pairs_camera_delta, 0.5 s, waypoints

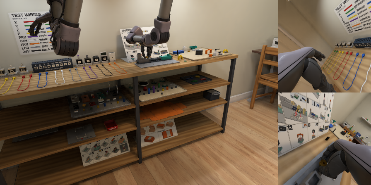R 57 -295 1498, 4 92 40, 77 -28 58, 19, tips 14 30 124, 22 64 125, 5 64 125, -12 41 57, -27 39 53. L -532 -319 1048, -21 91 35, 98 22 2, 96, tips 15 12 123, 26 -105 124, 5 -106 125, -16 -106 122, -40 -102 103. Base. Camera 1236, -5 -92 -39

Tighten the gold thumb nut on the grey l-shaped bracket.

R: position x=+0 y=+0 z=+2 rotation rx=+1.3 ry=+32.8 rz=+13.9 grip=-15 thumb thumb_x=+2 thumb_y=+9 thumb_z=-2 index index_x=+0 index_y=-5 index_z=-1 middle middle_x=+0 middle_y=-4 middle_z=-1 ring ring_x=+0 ring_y=+0 ring_z=+0 little little_x=+0 little_y=+1 little_z=-2 | L: position x=+0 y=+0 z=+0 rotation rx=+0.0 ry=+0.0 rz=-0.1 | base forward=+0 left=+0 turn_left=+0.0
